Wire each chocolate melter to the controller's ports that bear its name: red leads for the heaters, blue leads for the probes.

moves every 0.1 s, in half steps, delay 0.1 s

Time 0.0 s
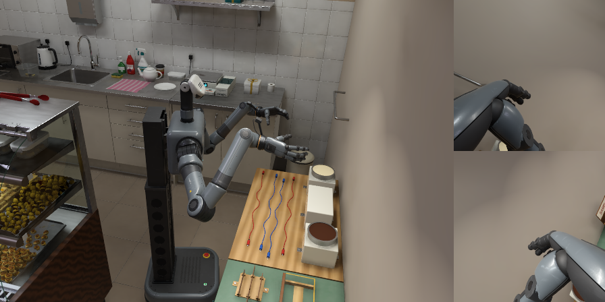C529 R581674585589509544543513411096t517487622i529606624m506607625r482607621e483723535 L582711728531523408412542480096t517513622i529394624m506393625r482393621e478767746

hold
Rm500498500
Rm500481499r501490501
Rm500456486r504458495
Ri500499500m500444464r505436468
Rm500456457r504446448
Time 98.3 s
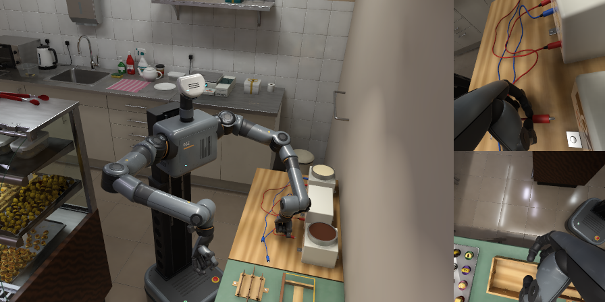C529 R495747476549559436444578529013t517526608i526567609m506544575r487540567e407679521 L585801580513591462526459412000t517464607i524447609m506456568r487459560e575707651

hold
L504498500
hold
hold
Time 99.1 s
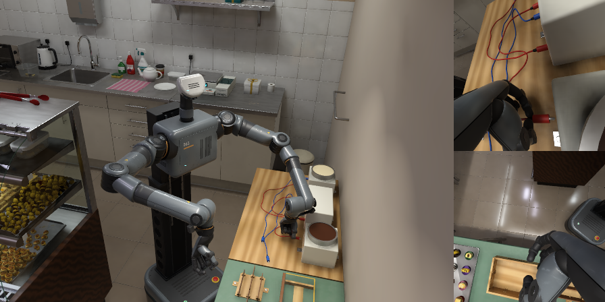C529 R495747476549559436444578529013t517526608i526567609m506544575r487540567e407679521 L590801579513591461525459412000t517464607i524447609m506456568r487459560e575708649

L510500497
L510500497
L510500497
L510500497500498500500
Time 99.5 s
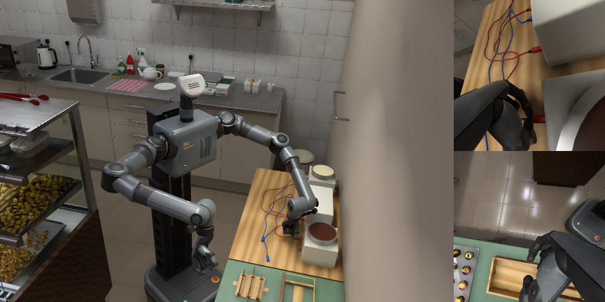C529 R494747476549559436444578529013t517526608i526567609m506544575r487540567e407679521 L592801578512591461524460412000t517464607i524447609m506456568r487459560e574708648

L512500495
L514498495t501496499i500504498m500500499
L512498497i500505497m500499498r500499499
L510500499498498500500t502496498i499506496m500500497r500499498
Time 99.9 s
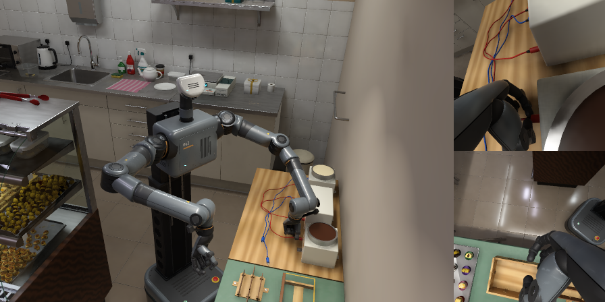C529 R494747476549559436444578529013t517526608i526567609m506544575r487540567e407679521 L594801578512592462525460412000t516462607i525446610m506456567r487459559e574708647

Lt502495498i499507496m500500497
L510500501500500500500m500500498r500499498
hold
hold
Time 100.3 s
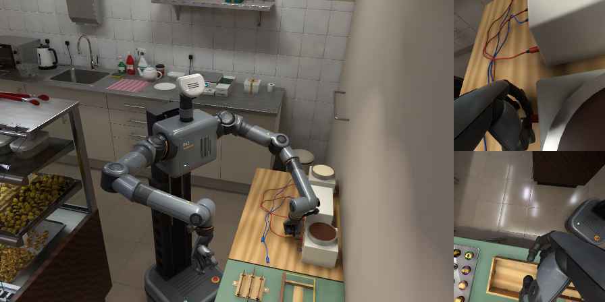C529 R494747477549559436444578529013t517526608i526567609m506544575r487540567e407679521 L594801578512591461526459412000t515462606i525446610m506456564r486457557e574708647

L510500497497500492500
L514500495496500482500
L518500496494498477500
L518500496494498477500
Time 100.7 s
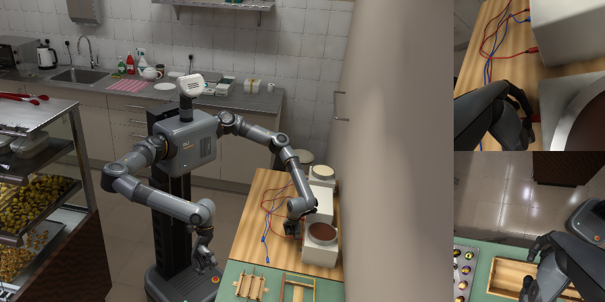C529 R494747477549559436444578529013t517526608i526567609m506544575r487540567e407679521 L595801577522589459522455414000t515462606i525446610m506455564r486457557e575707648

L518500496494500477500
L520500496496500482500
L522498496497500488500
hold
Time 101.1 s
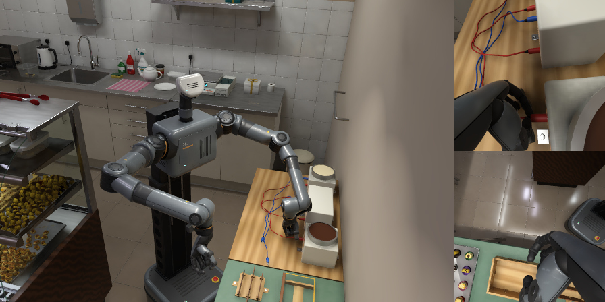C529 R494747477549559436445578529013t517526608i526567609m506544575r487540567e407679521 L595801577532584457516450415000t515461606i525445610m506455564r486457557e575706648

hold
L514500497
L508500501500502498500
L500500502
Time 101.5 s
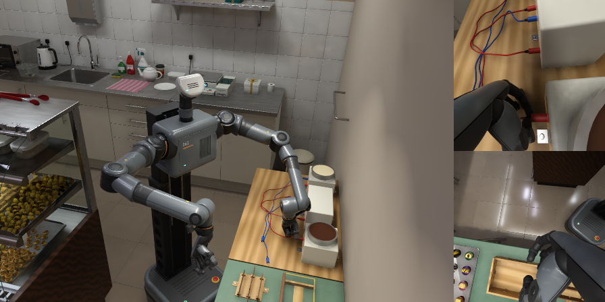C529 R494747477549559436444578529013t517526608i526567609m506544575r487540567e407679521 L595801577533584456515450415000t516461606i525445610m506455564r486457557e575705649

L496500504500502498500
L496498504
hold
Lt502497499i500506496
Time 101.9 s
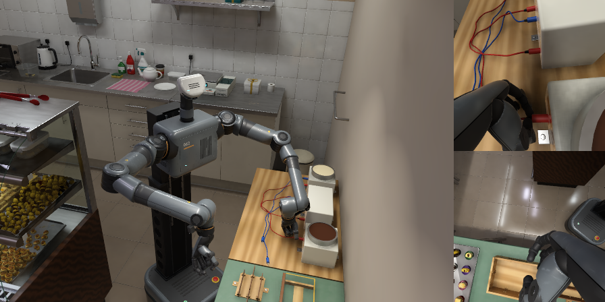C529 R495747476549559436444578529013t517526608i526567609m506544575r487540567e407679521 L595801578533583456514449415000t516462607i525446610m506455564r486457557e576705649

Lt502496499i500507496
hold
L500500500t501499499i500503497m500500502r500501502
Lt501506500i501494498m500501507r500501505
Lt500511501i501488499m500500508r500503508
L502498500t500511501i501488499r500502507
